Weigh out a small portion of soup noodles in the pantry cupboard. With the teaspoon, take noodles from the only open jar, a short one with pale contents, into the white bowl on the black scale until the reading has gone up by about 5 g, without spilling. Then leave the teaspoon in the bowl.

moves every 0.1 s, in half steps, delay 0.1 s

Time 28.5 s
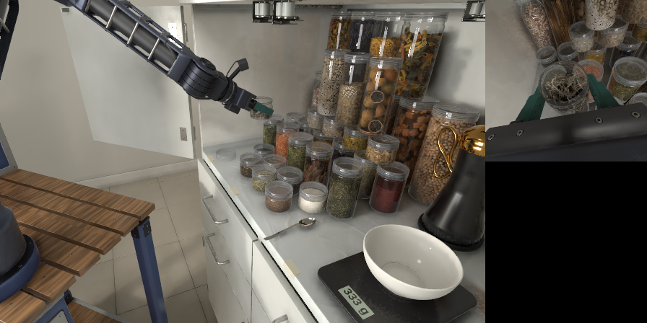C527 R516566460575550543550500413067e368468445

R525528369
R537530370e585500487
R541528371e593504487
R541528371
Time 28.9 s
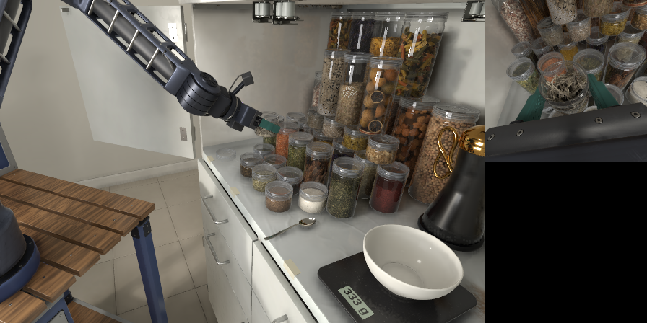C527 R521571438575550543550500413067e381468444

R541528371
R541528371
R541528371
R539528371
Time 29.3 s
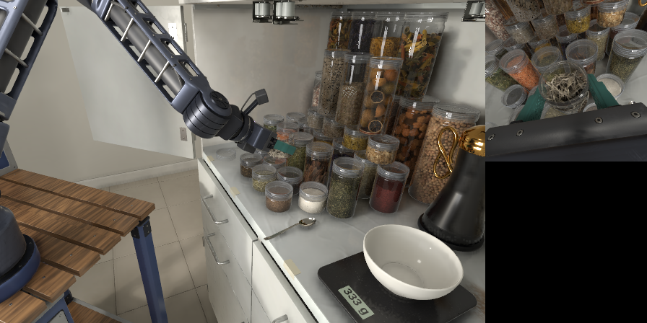C527 R529576415575550543550500413067e399471441

R539528371
R541528371
R541528371
R540530375496498500500
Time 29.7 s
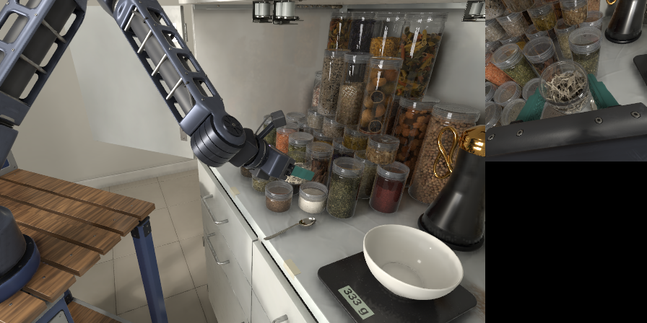C527 R536581393575550543550500413067e419476436

R534532384490494501500
R527534411480484500500
R516534442472478499500
R509530469468472497500
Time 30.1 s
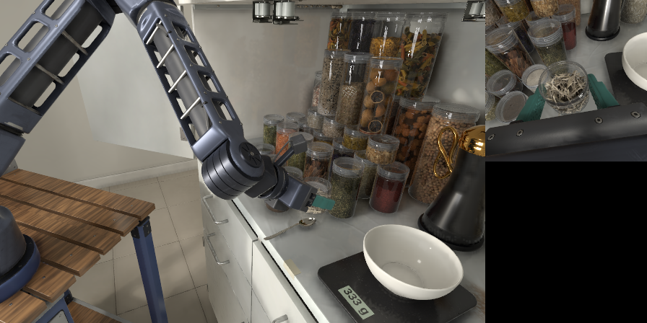C527 R541587376572554544556491418067e435483432

R504528483466472497500
R503526492466470497500
R502524496464470498500
R502524498464470498500
